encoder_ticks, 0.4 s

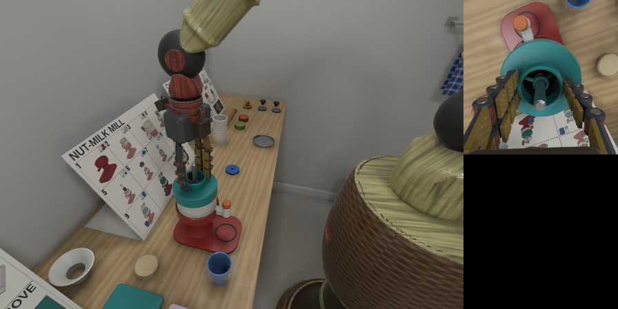R joints -4 12 30 95 0 43 -152, 572 41 205, -1 0 -100, 40 92 -1, 56. Torso joints 273. Base. Camera 412 451 574, 13 -81 -57, -98 -18 3
2000,2189,2386,3128,2046,2542,317,56,273,0,0,2048

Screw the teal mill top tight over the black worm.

1998,2207,2389,3131,2046,2518,319,50,273,0,0,2048
